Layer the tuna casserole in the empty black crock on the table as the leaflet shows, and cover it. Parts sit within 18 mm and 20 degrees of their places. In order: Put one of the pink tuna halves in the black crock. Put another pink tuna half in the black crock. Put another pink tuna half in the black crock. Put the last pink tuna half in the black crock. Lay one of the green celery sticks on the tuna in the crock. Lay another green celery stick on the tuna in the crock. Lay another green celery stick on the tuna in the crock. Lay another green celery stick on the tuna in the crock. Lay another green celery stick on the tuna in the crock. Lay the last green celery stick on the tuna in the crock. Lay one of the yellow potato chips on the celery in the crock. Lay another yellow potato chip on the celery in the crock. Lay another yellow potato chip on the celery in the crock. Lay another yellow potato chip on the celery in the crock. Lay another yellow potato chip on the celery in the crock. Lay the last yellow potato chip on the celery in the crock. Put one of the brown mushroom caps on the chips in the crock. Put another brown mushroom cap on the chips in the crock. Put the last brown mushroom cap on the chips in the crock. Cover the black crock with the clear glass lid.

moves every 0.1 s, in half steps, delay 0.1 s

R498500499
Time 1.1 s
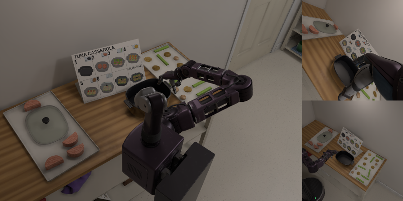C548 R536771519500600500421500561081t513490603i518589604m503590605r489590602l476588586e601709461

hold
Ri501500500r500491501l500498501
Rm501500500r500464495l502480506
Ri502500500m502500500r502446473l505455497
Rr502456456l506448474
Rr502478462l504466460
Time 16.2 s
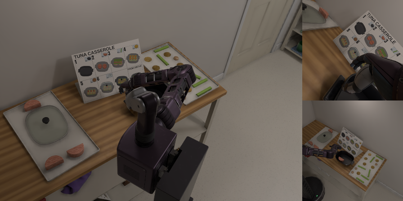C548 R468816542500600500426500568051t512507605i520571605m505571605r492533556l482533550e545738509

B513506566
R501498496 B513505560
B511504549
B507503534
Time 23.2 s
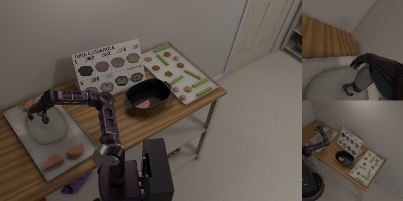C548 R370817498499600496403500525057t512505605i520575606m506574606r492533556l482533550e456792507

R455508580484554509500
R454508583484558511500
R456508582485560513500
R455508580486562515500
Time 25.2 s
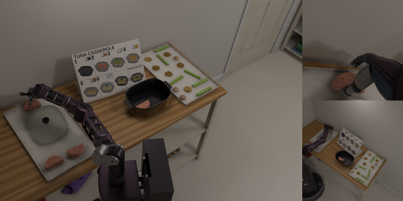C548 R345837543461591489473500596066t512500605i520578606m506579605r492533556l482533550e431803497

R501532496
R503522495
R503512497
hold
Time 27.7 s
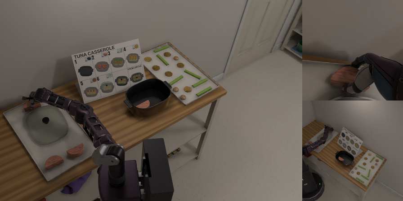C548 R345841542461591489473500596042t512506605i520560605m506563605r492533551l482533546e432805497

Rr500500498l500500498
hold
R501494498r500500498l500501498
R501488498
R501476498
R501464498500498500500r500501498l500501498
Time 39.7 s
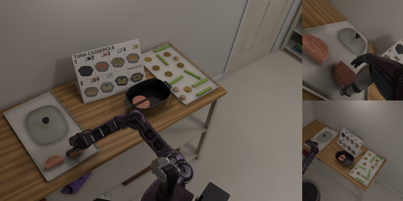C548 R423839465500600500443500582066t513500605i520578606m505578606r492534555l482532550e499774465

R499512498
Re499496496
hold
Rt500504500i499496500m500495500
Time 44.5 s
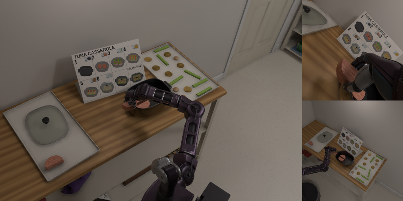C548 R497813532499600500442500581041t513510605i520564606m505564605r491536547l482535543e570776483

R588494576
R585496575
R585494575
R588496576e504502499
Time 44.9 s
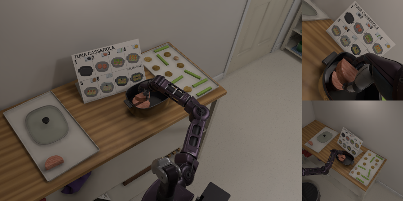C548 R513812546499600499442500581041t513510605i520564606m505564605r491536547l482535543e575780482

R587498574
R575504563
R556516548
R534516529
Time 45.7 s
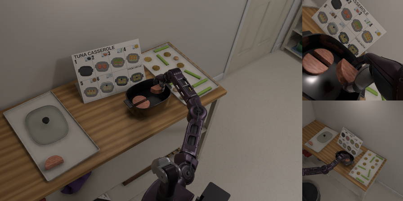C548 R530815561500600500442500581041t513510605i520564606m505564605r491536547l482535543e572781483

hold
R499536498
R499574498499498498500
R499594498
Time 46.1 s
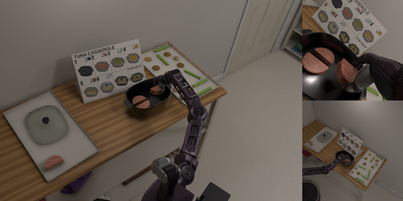C548 R530825562501600500441500581041t513510605i520564606m505564605r491536547l482535543e573784483

R499584498
R499566496
R501548496
R499530496
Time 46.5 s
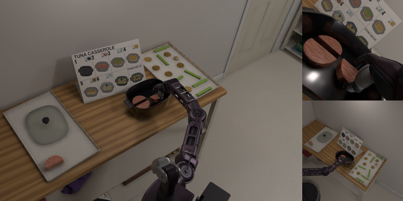C548 R530837562501600500441501581041t513510605i520564606m505564605r491536547l482535543e574789484

R499522496t500512499i500494499m500494499
R499510496t500504500i500498500m500498500
Rt500499500i500501500m500501500
Rt500497500i500503500m500503500
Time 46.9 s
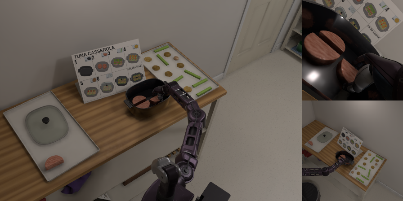C548 R530840561500600500441500581045t513508605i520566606m505566606r491536547l482535543e574790484

Rt500495500i500505500m500505500
hold
Rt500499500i500505500m500504500r500500501l500500501
Rt500502500r500499503l500498502
Ri500502500l501498505
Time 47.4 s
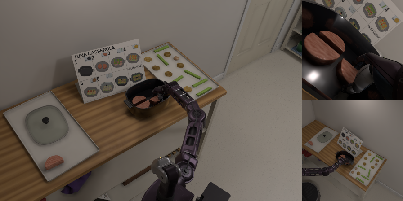C548 R530840561500600500441500581053t513505605i520571606m505570606r491536548l481535544e574790484

Rr500498505l500499503
Rr500500503l500500502
Rr500500503l500500501
Rr500500503l501500501
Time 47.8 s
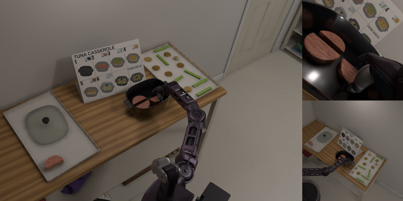C548 R530840561500600500441500581052t513507605i520572606m505571606r491534552l481533547e574790484

Rr500500502l501500501
Rr500500502l500500501
Rr500500501l500500501
R499484498l500500501
R499460498
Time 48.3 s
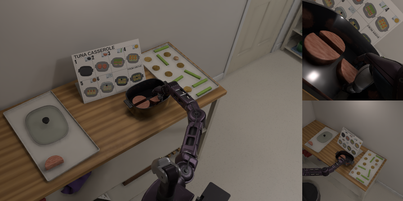C548 R530839562500600500441500581052t513507605i520572606m505571606r491534555l482533549e574789484

R498428494t500493500i500507500m500508500
R493402492l501500501
R476400476501500502500
R449420455499500502500
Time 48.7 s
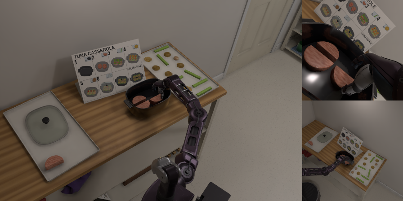C548 R527820559499600500441499581065t513501605i520578606m505578606r491534555l482533550e574785483

R427450438497500503500e507482494
R413474426497502503500e503486497
R407490421497502503500e498488499
R407496421497500503500e488488502
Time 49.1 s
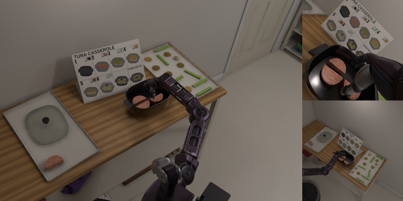C548 R512815546498600499442500581066t513500605i520578606m505579606r491534555l482533550e575782482

R407500421497500503500
R407500421495500506500
R406500422495500506500
R408500423497500505500
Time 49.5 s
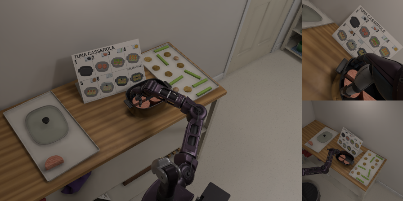C548 R490815528495600496442500582066t513500605i520578606m505579606r491534555l482533550e569779484

R408502423497500505500e454474506
R410502423495500506500e447470503
R409500421495500506500
R407502421497502505500
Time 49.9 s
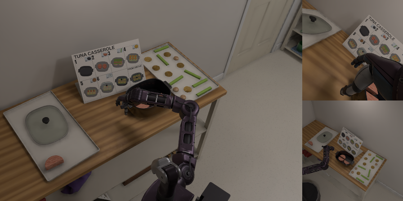C548 R474816515492600494442500582066t513500605i520578606m505579606r491534555l482533550e558773484

R407502421497502505500
R407502421497500505500e423476494
R407502421495500506500e419478489
R407502421497500505500e416482485
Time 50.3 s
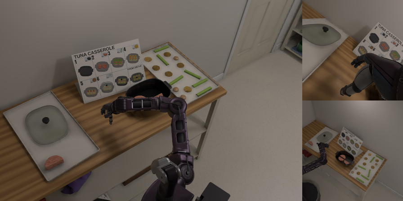C548 R455816499489599492443500582066t513500605i520578606m505579606r491534555l482533550e542769483

R407504421497500505500e413488480
R410504423497500505500e413490476
R410504423497500505500e412494470
R407504421497502505500e410498464
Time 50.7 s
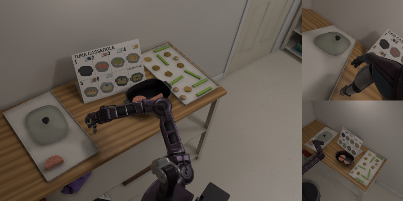C548 R437818483486599490443500582066t513500605i520578606m505579606r491534555l482533550e524766478

R407504421498502507500e410502458
R409504421498500507500e413504453
R410504423497500505500e413510447
R410506423497500505500e411514439
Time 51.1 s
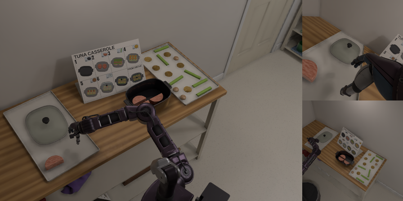C548 R418819467483598488444500583066t513500605i520578606m505579606r491534555l482533550e505767468

R410512423
R412516424499500504500
R426526435499502504500
R446534453
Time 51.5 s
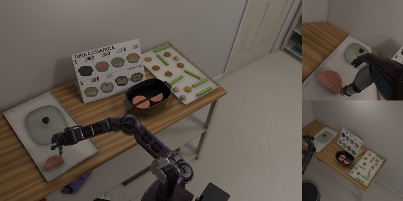C548 R401822452481597487444500583066t513500605i520578606m505579606r491534555l482533550e489773454

R469530474499500504500
R488516489
hold
hold
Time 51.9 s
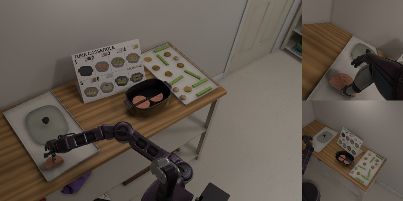C548 R396827449479597486444500583066t513500605i520578606m505579606r491534555l482533550e485777450

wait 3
R502498499
hold
hold
R500500500
hold
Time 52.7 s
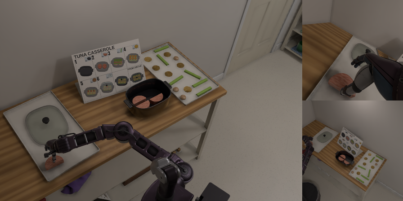C548 R397826449479597486444500583066t513500605i520578606m505579606r491534555l482533550e486777451

hold
R501530498500502500500
R501558498500504500500e493524498
R501564498
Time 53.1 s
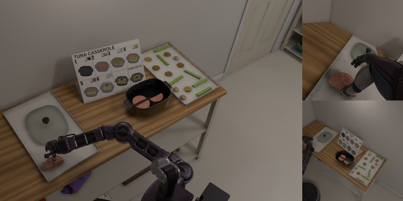C548 R397832449479597486445500584066t513500605i520578606m505579606r491534555l482533550e485780451

R502548499502502499500
R503534497
R501522498
R501512498
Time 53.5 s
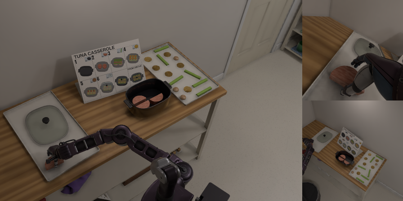C548 R397840449479597487446500584066t513500605i520578606m505579606r491534555l482533550e484783450

hold
hold
Rt500504500i500497500m500495500
hold
Ri500497500
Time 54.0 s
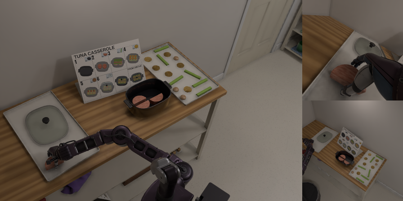C548 R397841450479597487446500584061t513502605i520576606m505575606r491534555l482533550e484784450

Rt500503500i500497500m500495500
Rt500503500i500497500m500495500
Rt500503500i500497500m500495500
Rt500503500i500496500m500495500
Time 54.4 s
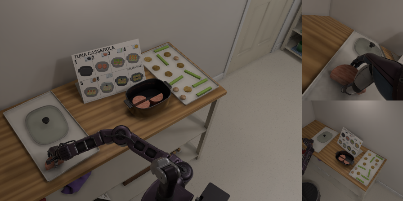C548 R397841450479597487446500584054t513505605i520573606m505570606r491534555l482533550e484784450

Rt500503500m500495500
Rt500503500i500496500m500495500
Rt500504500i500496500m500494500
Ri500496500m500500499
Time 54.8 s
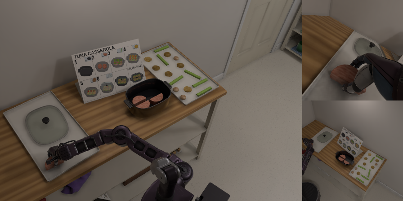C548 R397841450479597487446500584047t513508605i520569606m505566606r491534555l482533550e484784450

Rt500499500i500495500
Ri500495500
Ri500494500
Rt500504499i500498499m500499500
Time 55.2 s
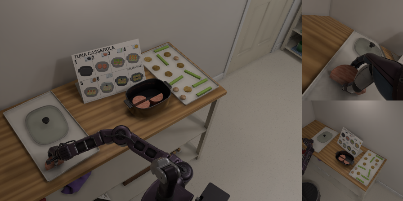C548 R397841450479597487446500584045t513507605i520564606m505566605r491534555l482533550e484784450

Rt500511499i499497499m500496500r500500499l500500499
Rt501517498i499495499m500493499r500500497l500500498
Ri499492499
Rt501516498i499490498m500492498l501500498
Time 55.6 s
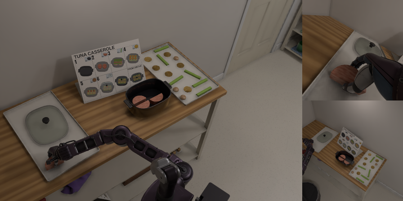C548 R397841450479597487446500584041t513510604i520564605m505564605r491534553l482533548e484784450

Rr500500498l501500498
Rr500500498
Rr500500498l500500498
hold
Rr500500498l500500498
R499494498
R499488498
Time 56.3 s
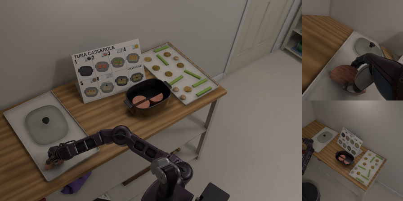C548 R397841450479597487446500584040t513510604i520563605m505564605r492534549l482534545e484784450

R501476498r500501498l500501499
R501466498
R503450497500492500500
R505432496500480500500
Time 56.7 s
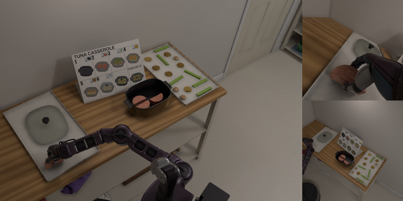C548 R397836449479597487446500584040t513510604i520563605m505563605r492535548l482534544e485781451

R516420491500466500500e529454527
R530416483500456500500e544448537
R548420471500450500500
R563428460500446500500
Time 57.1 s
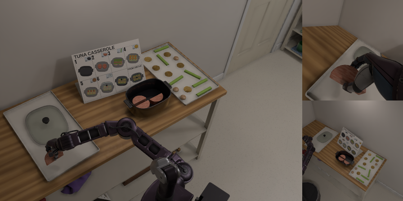C548 R402819446484597482424499565040t513510604i520563605m505563605r492535548l482534544e493771458

R572442453500446500500
R575458452500450500500
R566482457499458498500e549494538
R548506467499468498500e533504528
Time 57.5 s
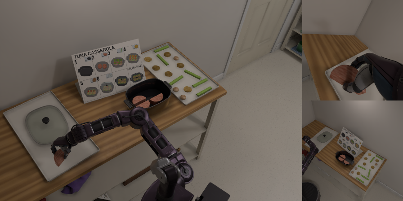C548 R415810438489597478408498538040t513510604i520563605m505563605r492535548l482534544e505767468

R531518478498480499500e520506517
Re509504508
hold
hold
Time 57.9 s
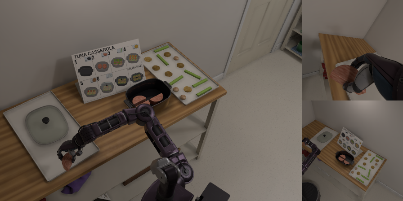C548 R421812435493597476404499527040t512510604i520563605m505563605r492535548l482534544e508768470

hold
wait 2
R501500496
hold
hold
